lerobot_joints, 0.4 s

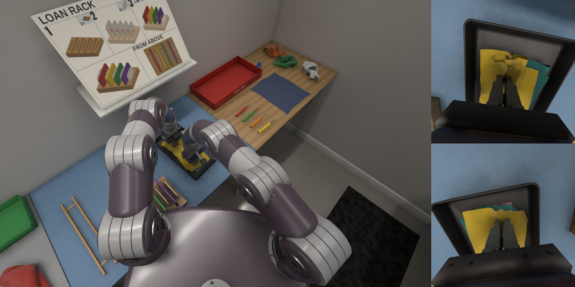R joints -41 79 6 59 1 36 -12, 441 146 827, -1 1 -100, -80 61 1, 9. L joints 8 67 26 53 -3 35 -133, 536 266 829, -2 2 -100, 80 -60 -3, 9. Torso joints 816. Base. Head 5 57. Camera 13 7 1678, 54 4 -84, 8 -100 0
{"right_j1.pos": -41.1, "right_j2.pos": 79.0, "right_j3.pos": 5.6, "right_j4.pos": 59.2, "right_j5.pos": 0.9, "right_j6.pos": 36.1, "right_j7.pos": -12.3, "right_grip.pos": 10, "left_j1.pos": 8.4, "left_j2.pos": 67.0, "left_j3.pos": 26.1, "left_j4.pos": 52.7, "left_j5.pos": -2.8, "left_j6.pos": 35.0, "left_j7.pos": -133.3, "left_grip.pos": 10, "t1.pos": 816.1, "forward.pos": 0.0, "left.pos": 0.0, "turn_left.pos": 0.0, "pan.pos": 4.6, "tilt.pos": 57.2}

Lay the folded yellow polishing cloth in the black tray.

{"right_j1.pos": -41.5, "right_j2.pos": 79.3, "right_j3.pos": 5.6, "right_j4.pos": 59.0, "right_j5.pos": 0.8, "right_j6.pos": 36.0, "right_j7.pos": -12.0, "right_grip.pos": 10, "left_j1.pos": 8.6, "left_j2.pos": 67.1, "left_j3.pos": 26.3, "left_j4.pos": 52.8, "left_j5.pos": -2.8, "left_j6.pos": 34.7, "left_j7.pos": -133.5, "left_grip.pos": 10, "t1.pos": 815.9, "forward.pos": -0.1, "left.pos": 0.0, "turn_left.pos": 0.0, "pan.pos": 4.7, "tilt.pos": 57.2}
